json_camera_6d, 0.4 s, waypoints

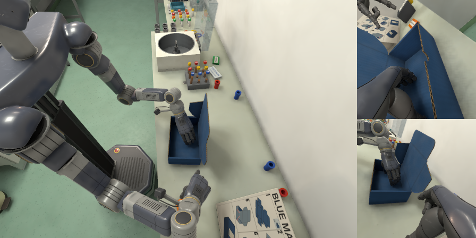R 48 252 674, -10 30 95, 59 -75 30, 70, tips 15 -12 123, 15 101 125, 6 44 74, -10 40 66, -22 39 60. L 36 88 938, 22 52 83, -27 -78 56, 90, tips 14 6 124, 20 -98 125, 4 -98 125, -13 -99 121, -27 -97 106. Base. Camera 838, 0 -57 -82
{"right": {"position": [0.048, 0.252, 0.674], "rotation": [-0.799, -0.592, 0.102, 0.592, -0.747, 0.302], "gripper": 0.070, "thumb": [0.015, -0.012, 0.123], "index": [0.015, 0.101, 0.125], "middle": [0.006, 0.044, 0.074], "ring": [-0.010, 0.040, 0.066], "little": [-0.022, 0.039, 0.060]}, "left": {"position": [0.036, 0.088, 0.938], "rotation": [-0.936, 0.352, 0.032, -0.274, -0.780, 0.562], "gripper": 0.090, "thumb": [0.014, 0.006, 0.124], "index": [0.020, -0.098, 0.125], "middle": [0.004, -0.098, 0.125], "ring": [-0.013, -0.099, 0.121], "little": [-0.027, -0.097, 0.106]}, "base": [0.000, 0.000, 0.000]}

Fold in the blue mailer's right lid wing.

{"right": {"position": [0.052, 0.253, 0.675], "rotation": [-0.799, -0.593, 0.101, 0.592, -0.747, 0.303], "gripper": 0.069, "thumb": [0.015, -0.012, 0.123], "index": [0.015, 0.105, 0.123], "middle": [0.006, 0.044, 0.074], "ring": [-0.010, 0.040, 0.066], "little": [-0.021, 0.039, 0.060]}, "left": {"position": [0.035, 0.096, 0.953], "rotation": [-0.939, 0.342, 0.024, -0.275, -0.793, 0.543], "gripper": 0.087, "thumb": [0.017, 0.002, 0.125], "index": [0.022, -0.099, 0.126], "middle": [0.004, -0.098, 0.125], "ring": [-0.013, -0.099, 0.121], "little": [-0.028, -0.099, 0.105]}, "base": [0.000, 0.000, 0.000]}
